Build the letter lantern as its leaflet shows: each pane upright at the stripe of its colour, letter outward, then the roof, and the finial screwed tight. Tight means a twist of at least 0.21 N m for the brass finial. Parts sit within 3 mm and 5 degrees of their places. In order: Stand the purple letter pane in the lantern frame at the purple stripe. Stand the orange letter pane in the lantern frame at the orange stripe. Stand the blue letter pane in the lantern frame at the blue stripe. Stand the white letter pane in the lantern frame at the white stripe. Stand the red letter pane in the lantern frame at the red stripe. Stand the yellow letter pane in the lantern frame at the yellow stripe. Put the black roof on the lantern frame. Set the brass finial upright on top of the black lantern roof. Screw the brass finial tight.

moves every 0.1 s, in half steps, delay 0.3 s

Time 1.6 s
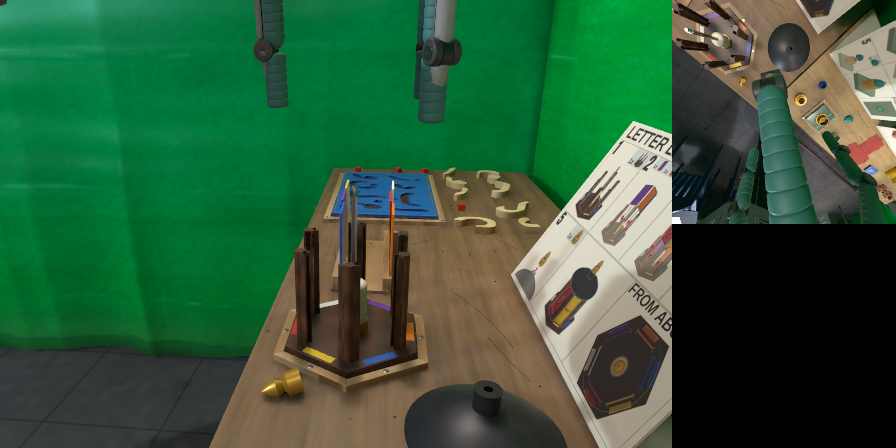C519 R507511348500600500599500490128e458408334

hold
B505500500
B518500500
B533501500
B541501500
B539500500
B528501500
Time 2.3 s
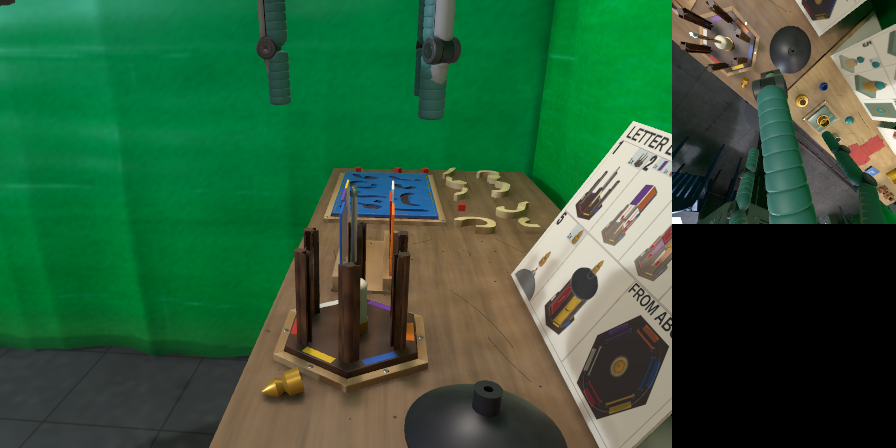C519 R508510351501600501599500490128e458408337

hold
hold
hold
hold
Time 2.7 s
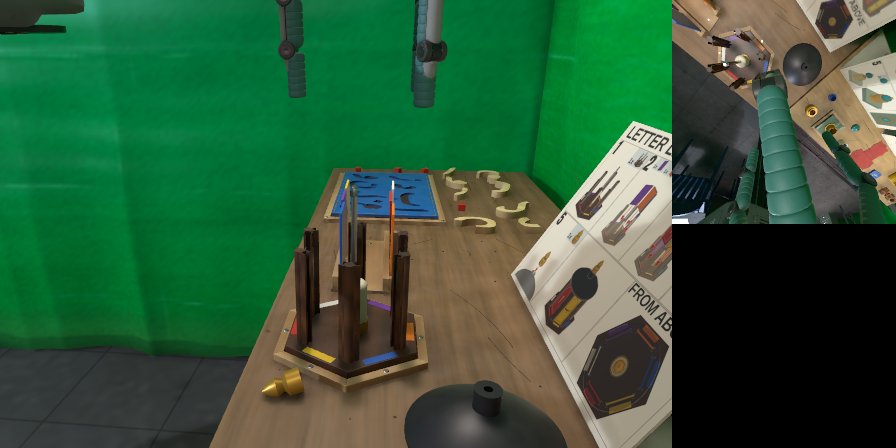C519 R509511369500600500599500490128e459408354

hold
hold
hold
hold
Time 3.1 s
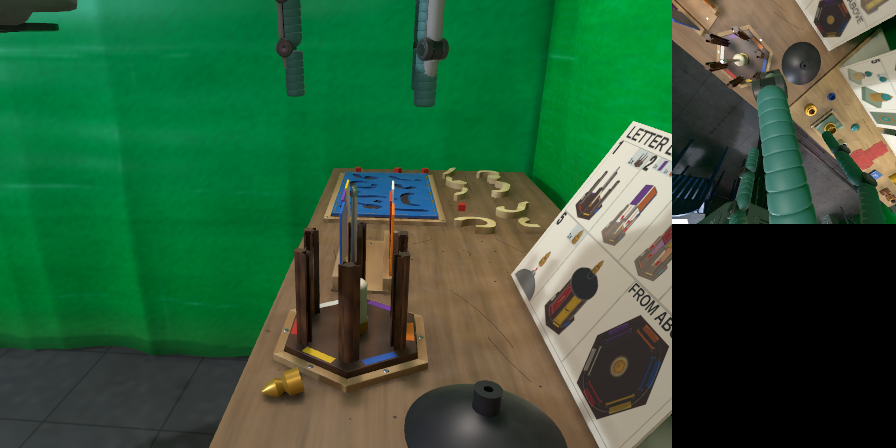C519 R509511366500600500599500490128e459408353

hold
hold
R498504517500500500460
R497510537500500500460
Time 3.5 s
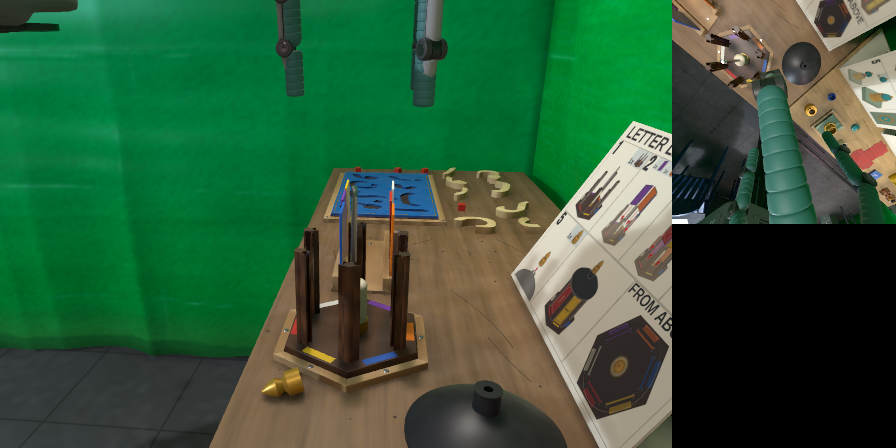C519 R509511367500600500599500490128e459408353

R496518568501500499460
R496524595503500500460
R494528609503500500460
R494530615503500500460
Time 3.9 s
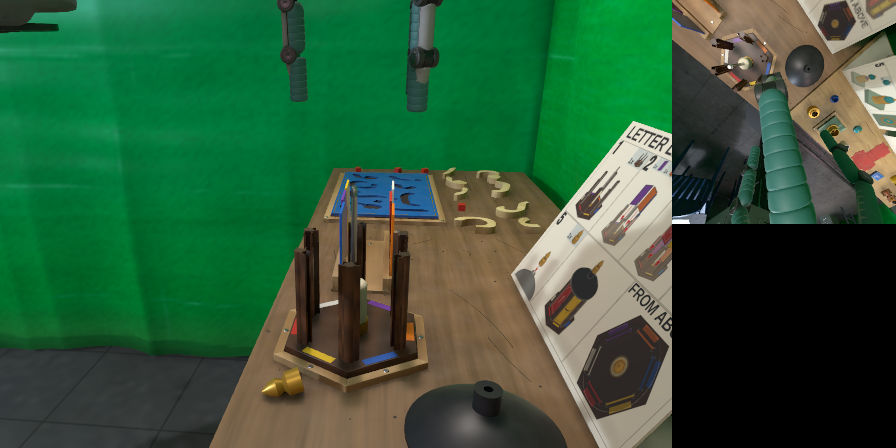C519 R508512372501600500599500490119e460408355

R493530617503500500460
R493530617504500498460
R493530617504500498460
R494530618504500498464
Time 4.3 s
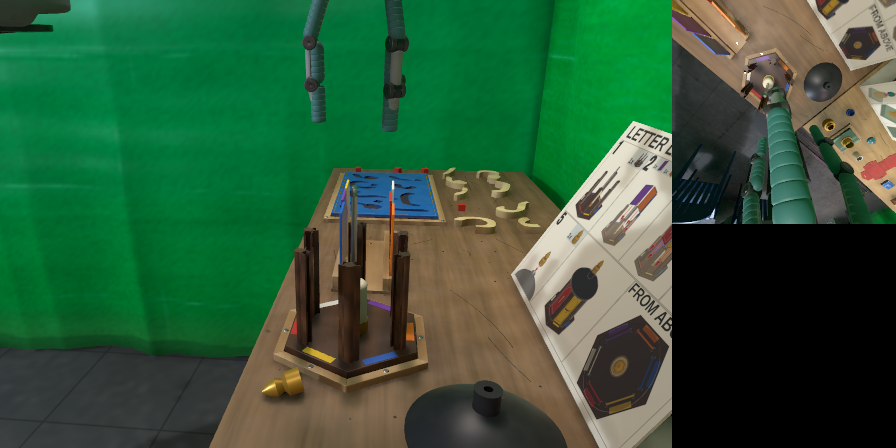C519 R507518397500600502599500489083e464412368

R496530616
R493530617504498498500
R493534617505498497500
R495540614505500497500
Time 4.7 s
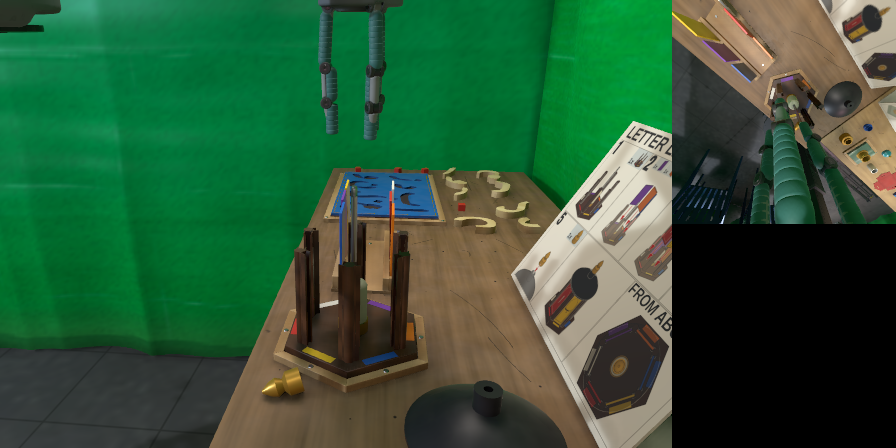C519 R505525422500600503599501489047e467420385

R495550608
R496560601504500498500
R498560587506500500500
R500552569
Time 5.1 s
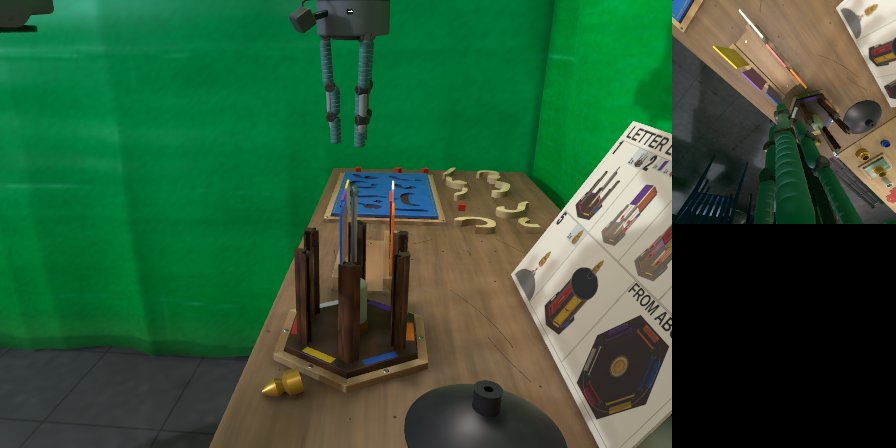C519 R504533447500600504599500490034e469433401

R501536547
R502520528
R504508514
hold
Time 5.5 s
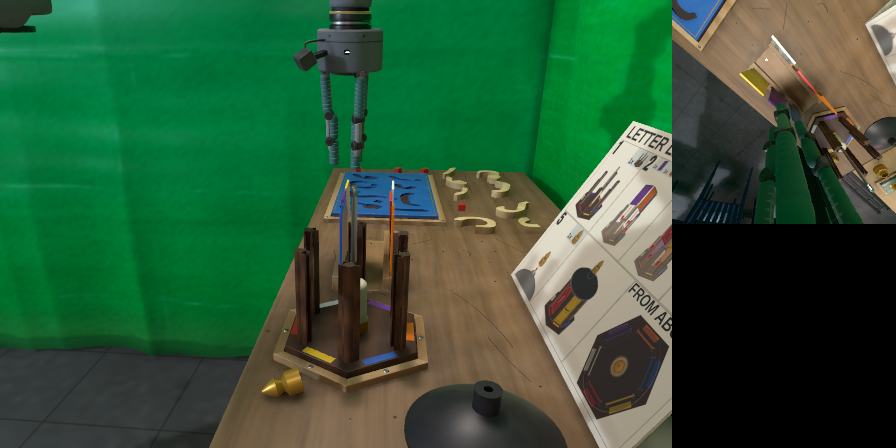C519 R502546465500600505599501490034e470452414

hold
R501500501501500499500
hold
R500500500
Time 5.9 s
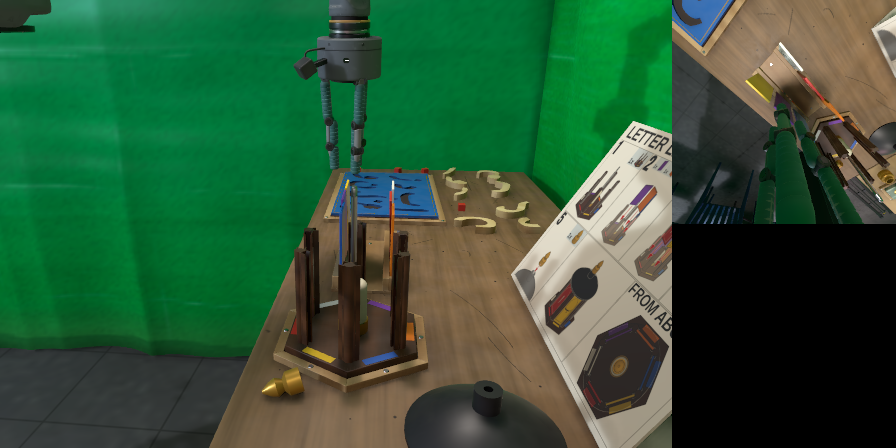C519 R502548467500600506599500490034e470458416

hold
hold
R500508497
R497522495
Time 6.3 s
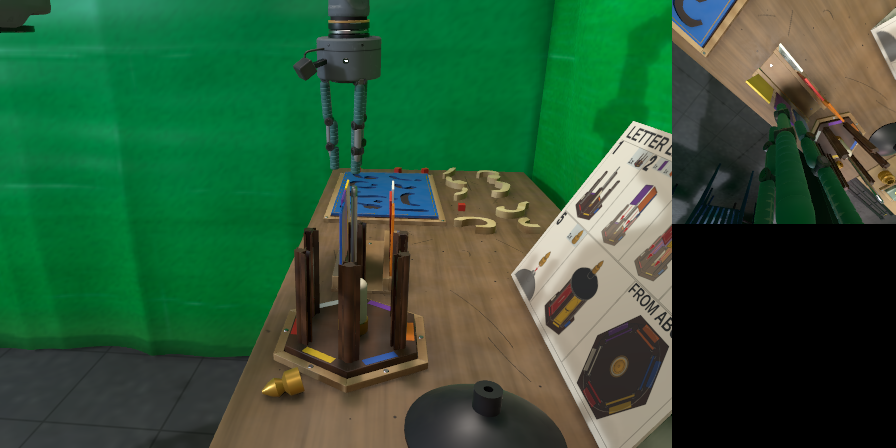C519 R503548467501600507599500490034e470457416

R495538490500498500500
R494550486
R497552492
R499544499
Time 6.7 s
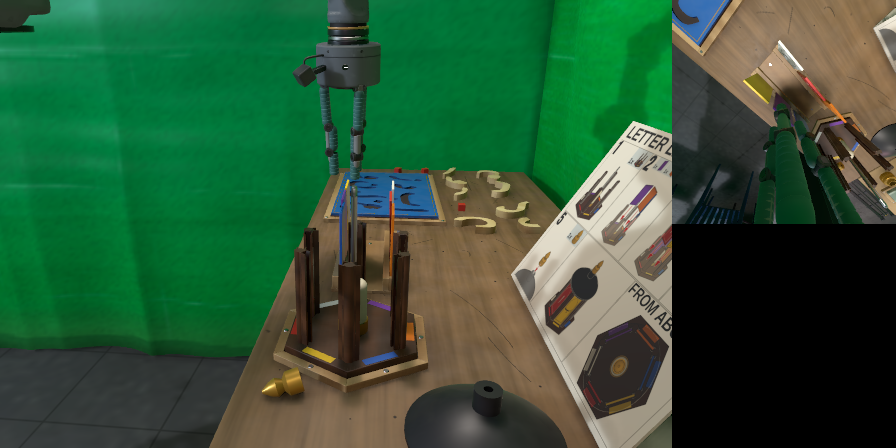C519 R502551467501600507600500490034e470457416

R500530503
R499520501
R500510500
hold
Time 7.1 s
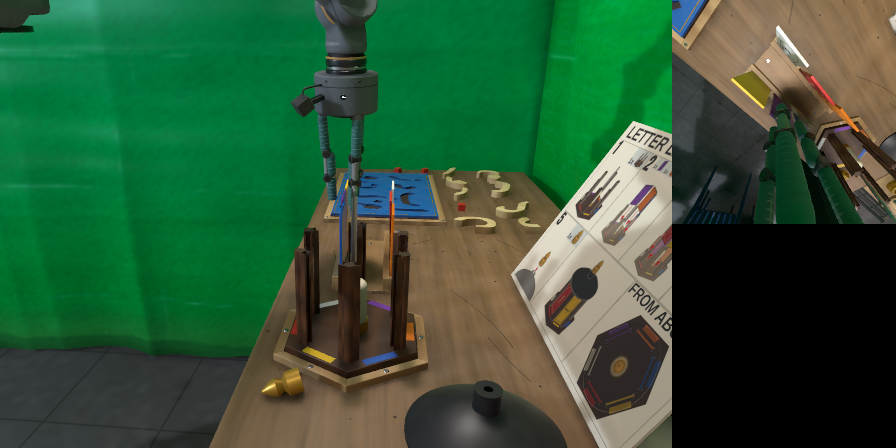C519 R502561465501600506600500491034e471461417

hold
hold
R500500500500498500466
hold
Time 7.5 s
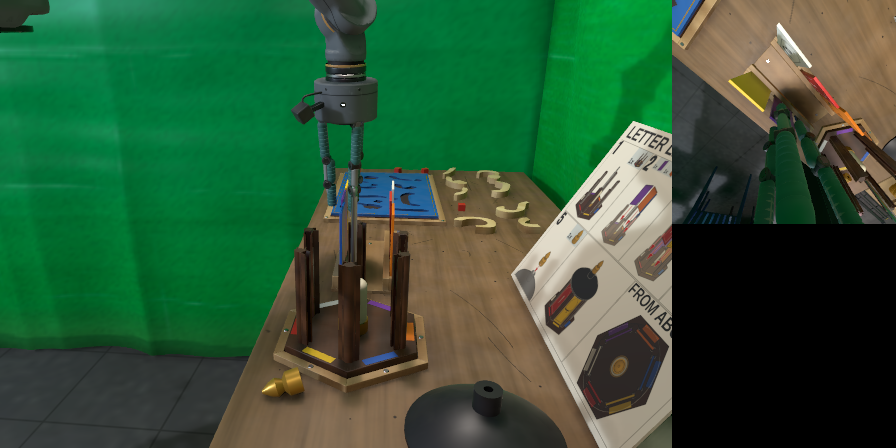C519 R502563465501600507600500491034e471463417

hold
hold
hold
hold
hold
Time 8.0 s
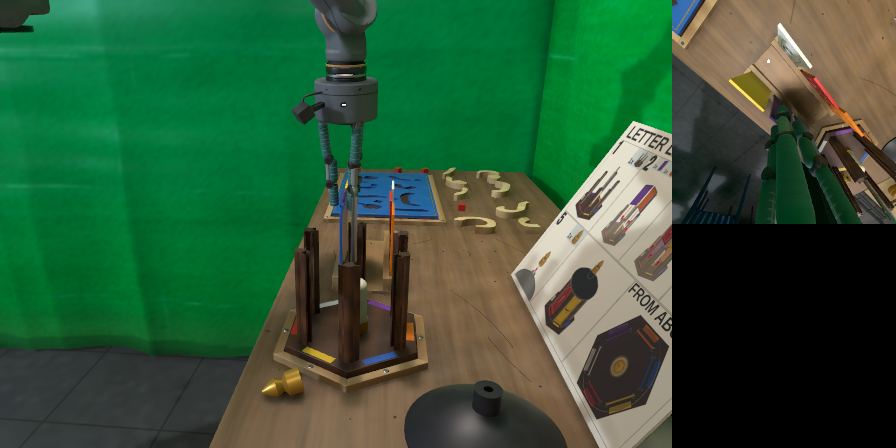C519 R502563465501600507600500492023e471463417

hold
R500496500
R500482500
R499462499
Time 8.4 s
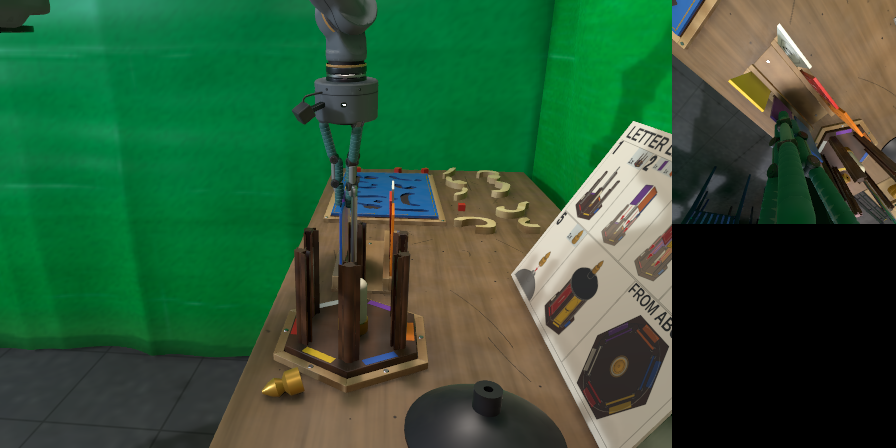C519 R502563465501600507600500492009e471463417

R499430499
R500400500
R500386500
R500382497499504501500
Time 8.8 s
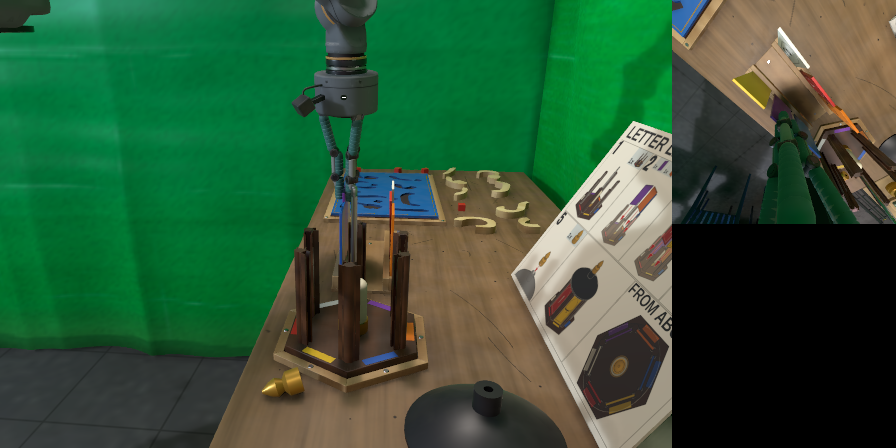C519 R502559465501600507600500492009e471460417

R502390486499516501500
R507404471499534501500
R514442448500562500500
R516480431500582500500
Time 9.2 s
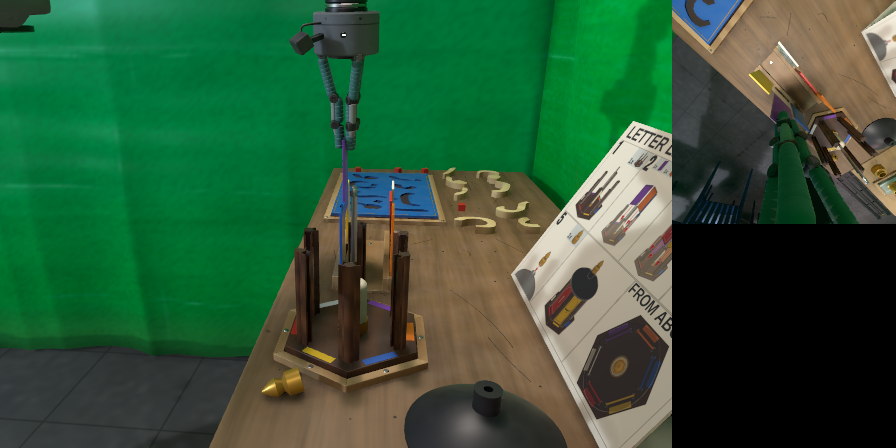C519 R502535465501600507600500490008e468447413

R517498424497590500500
R517502424497592500500
R518504425497594500500
R517502424499594501500
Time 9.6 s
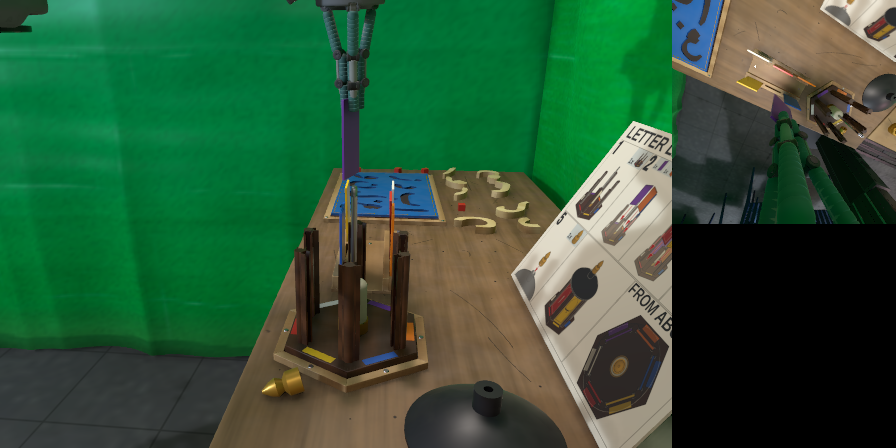C519 R504522455504600507586500449008e466434405

R517502424500592500500
R517502424499592499500
R516502428497588500500
R516504434497582500500
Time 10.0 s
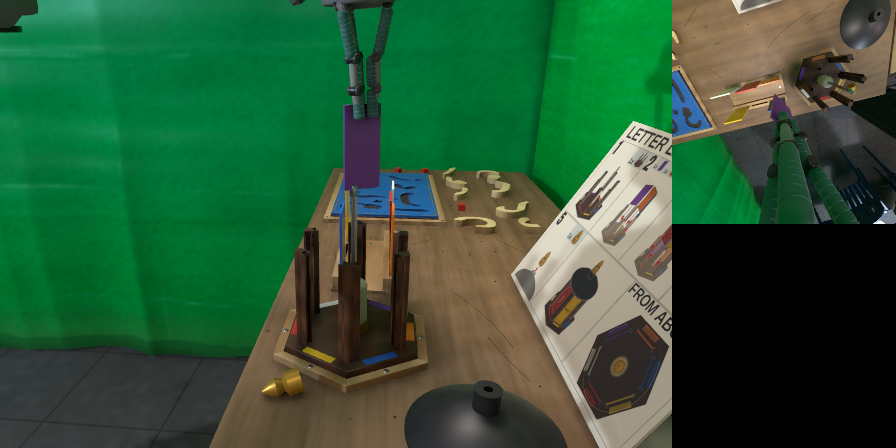C519 R508522438506600503532501405008e464428398

R514504443497568500500
R509504457499552499500
R503512476500530500500
R501520490500512500500
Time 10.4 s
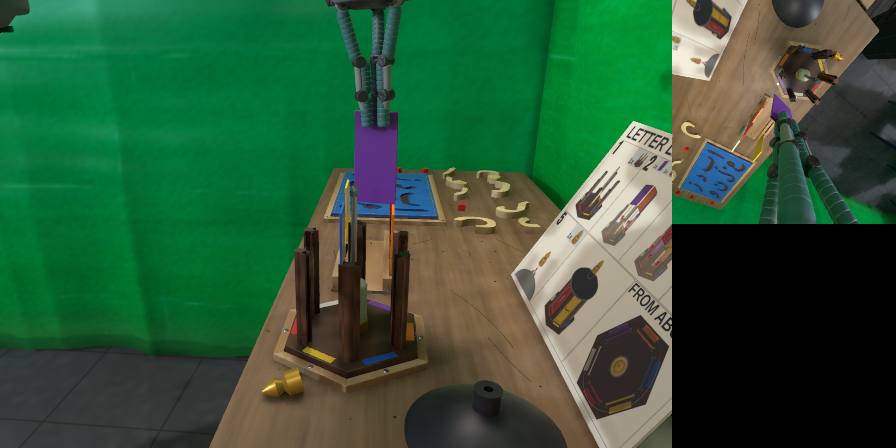C519 R512523422506600498466500406008e464425392

R501514499
hold
R500500500
hold
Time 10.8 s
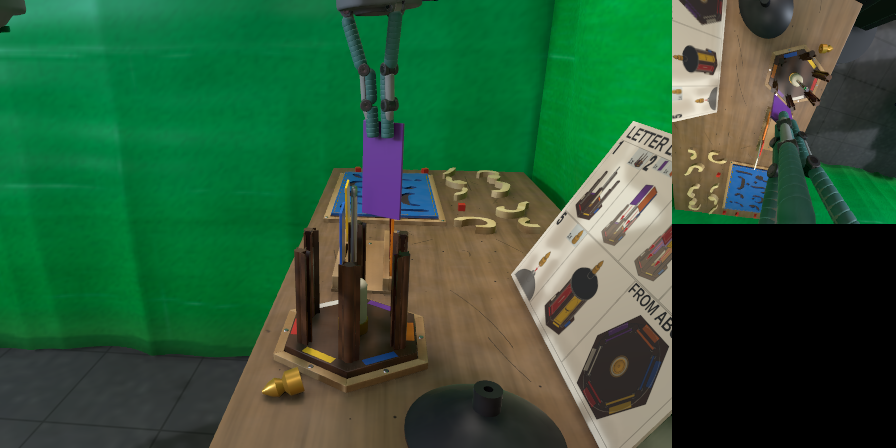C519 R513526416506600496443500418008e465426390

hold
hold
R497504500
R496508499
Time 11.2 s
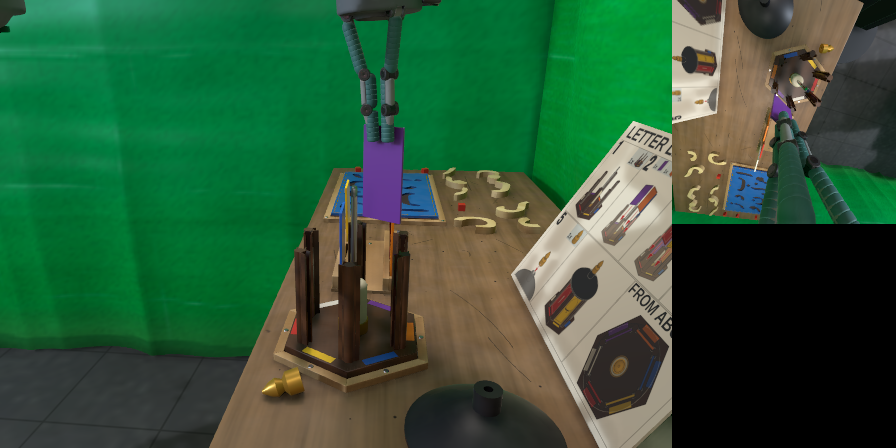C519 R513526416506600496443500418008e465426390

R497514500
R497520500
R500528500
R500540500
R500560500
